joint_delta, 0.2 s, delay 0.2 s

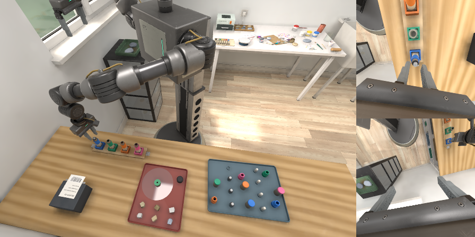R joints 158 25 -121 117 -74 54 -138, 391 -229 1351, 1 -9 -100, 79 61 -5, 110. L joints 89 -8 -116 54 -68 14 89, 595 13 931, 0 0 -100, 91 41 0, 28. Torso joints 828. Base. Camera 522 675 1646, -39 -50 -78, -78 63 -2

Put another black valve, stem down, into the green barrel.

R504498498495496505493500 L532658534796499406612500 T496 B500500500
